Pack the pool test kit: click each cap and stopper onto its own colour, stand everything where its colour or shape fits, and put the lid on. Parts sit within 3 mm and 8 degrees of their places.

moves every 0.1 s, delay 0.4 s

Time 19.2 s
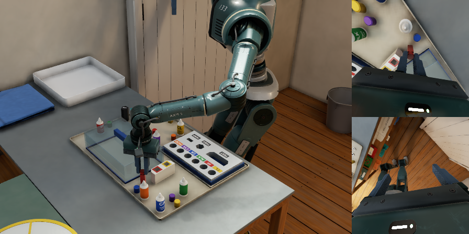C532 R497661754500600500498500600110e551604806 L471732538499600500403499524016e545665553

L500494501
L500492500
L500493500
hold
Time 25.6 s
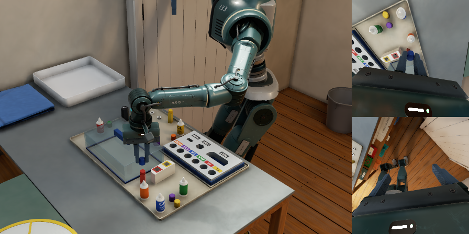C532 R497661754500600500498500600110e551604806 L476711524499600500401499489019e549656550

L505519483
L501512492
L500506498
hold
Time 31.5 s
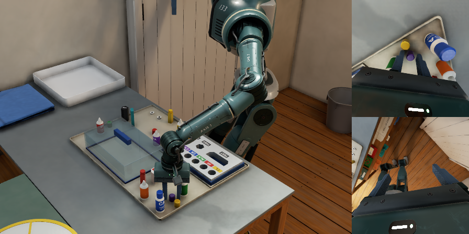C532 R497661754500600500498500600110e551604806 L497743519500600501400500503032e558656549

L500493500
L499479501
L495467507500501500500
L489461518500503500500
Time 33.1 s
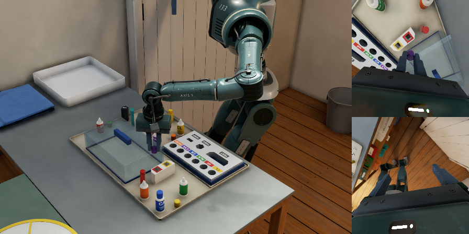C532 R497661754500600500498500600110e551604806 L480718558500600500401500515019e554655549

L504505547
L504507538501502499500
L503506525501502499500
L502505514
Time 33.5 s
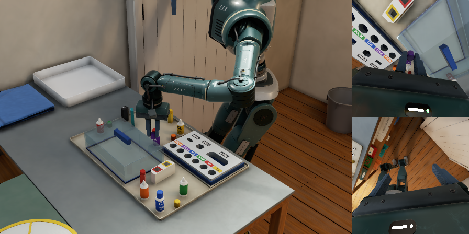C532 R497660754500600500498500600110e551604806 L479719578499600500402499519019e550660551

L501504506
hold
hold
hold
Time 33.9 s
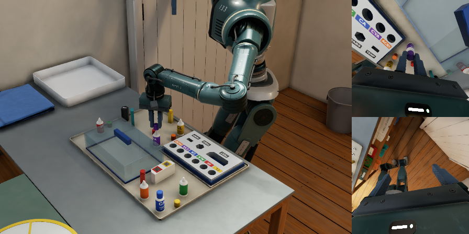C532 R497661754500600500498500600110e551604806 L481721595500600501403500523019e545667554

L500502500
L500505500
L500510500
L500513500
L500513500
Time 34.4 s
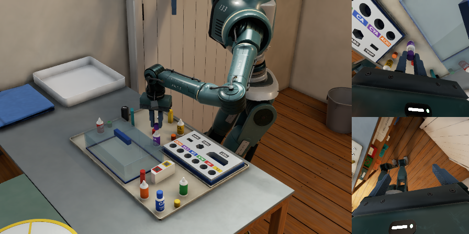C532 R497661754500600500498500600110e551604806 L481722596500600501403500523019e545668554

L500511500
L500511500
L501514500
L501515500
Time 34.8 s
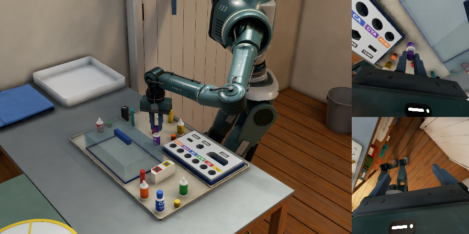C532 R497661754500600500498500600110e551604806 L481726596500600501403500523019e545670555

L501513500
L502503500
L502494500
L501492500
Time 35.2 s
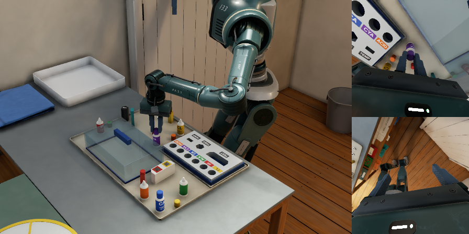C532 R497661755500600500498500600110e551604806 L481728596499600501403499523019e545670555

L500493500
hold
hold
hold
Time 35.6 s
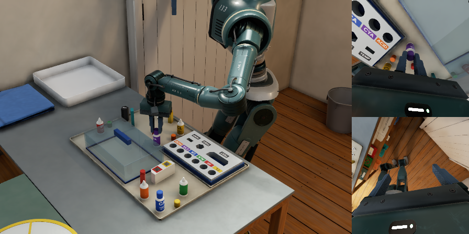C532 R497661754500600500498500600110e551604806 L481727596500600501403500523019e545669555

hold
L500504500500500501500
L501509500
L501507500500500501500
hold
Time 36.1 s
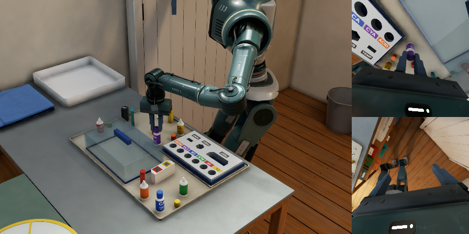C532 R497660754500600500498500600110e551604806 L481726596500600501403500523019e545669555

L500501500
hold
L500501500500500500513
hold
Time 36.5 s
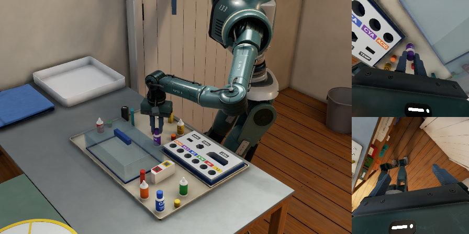C532 R497661754500600500498500600110e551604806 L481728596499600501403498523019e546669555

hold
hold
L500498500
L500487502
L499476507500500499500
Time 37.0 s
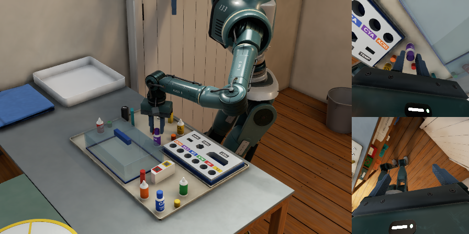C532 R497661754500600500498500600110e551604806 L481728596499600501403499523032e546670555

L496479524
L493493542e472518517
L492514544
L493528537
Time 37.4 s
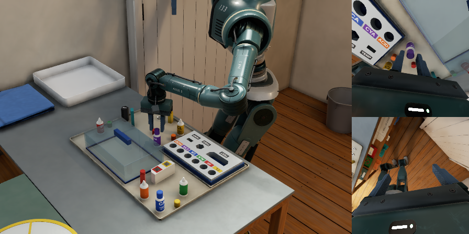C532 R497660754500600500498500600110e551604806 L481723597499600501403499523032e545669554

L497533524
L499529512
L500520503
L500512501
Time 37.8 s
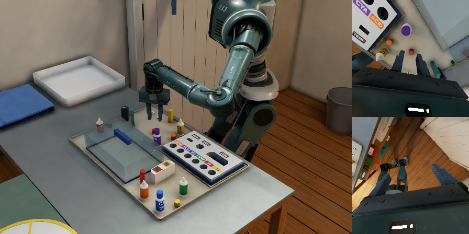C532 R497661754500600500498500600110e551604806 L479727614500600501403500523032e535678563

hold
hold
hold
L500507499
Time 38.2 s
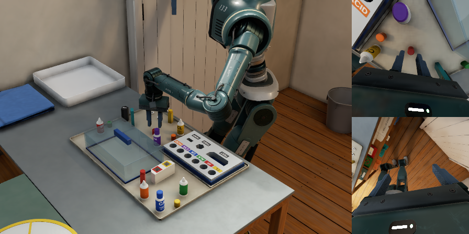C532 R497661754500600500498500600110e551604806 L478736617500600501403500523032e535682565

L499513499499501500500
L500515500
L500512500
L500507500
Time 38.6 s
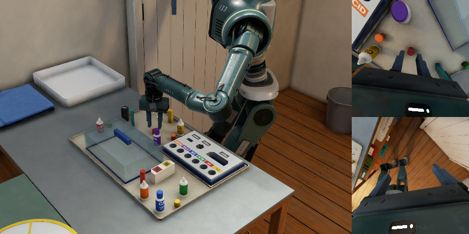C532 R497661754500600500498500600110e551604806 L478737617500600501403499523032e535682565

hold
hold
hold
L500500500500500500468
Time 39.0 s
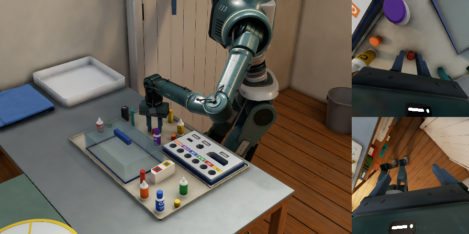C532 R497661754500600500498500600110e551604806 L478742617500600500403500524032e536684566

hold
hold
hold
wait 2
L499493500
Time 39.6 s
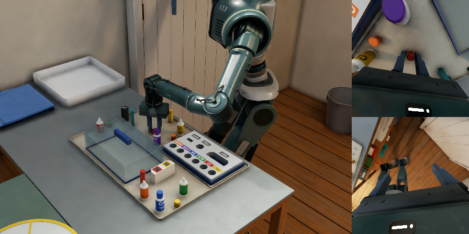C532 R497661754500600500498500600110e551604806 L478742617500600500403500524022e535684566

L497480500
L490468500
L480463500
L469465501501500500500
